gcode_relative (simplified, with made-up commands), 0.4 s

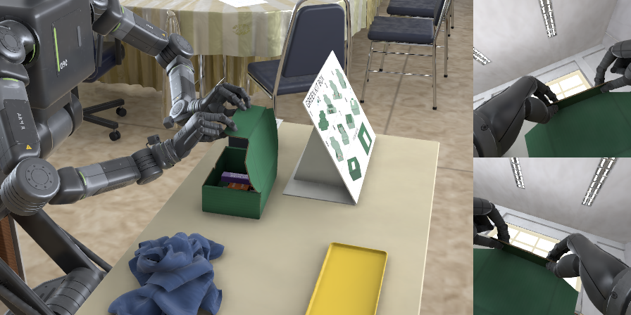R 508 -64 211, 90 41 -15, 17 0 99, 0, tips 15 42 124, 22 53 125, 6 54 126, -10 43 56, -22 41 51. L 506 65 211, 90 -40 -15, -16 0 -99, 0, tips 15 -42 122, 23 -53 125, 1 -55 123, -10 -43 56, -22 -42 51. Base. Camera 877 -1444 869, -22 86 -46, 97 25 0

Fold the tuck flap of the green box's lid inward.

T1 G91 G1 X-8.6 Y1.6 Z-10.9 A0.0 B1.9 C0.5 S0.0
T1 M100 (thumb) -4.8 -36.6 20.0
T1 M100 (index) 2.3 18.3 8.1
T1 M100 (middle) 1.6 21.6 12.1
T2 G91 G1 X-8.6 Y0.1 Z-10.9 A0.1 B2.1 C0.0 S0.0
T2 M100 (thumb) -4.0 29.7 14.3
T2 M100 (index) 3.3 -20.5 9.5
T2 M100 (middle) -3.6 -15.2 8.0
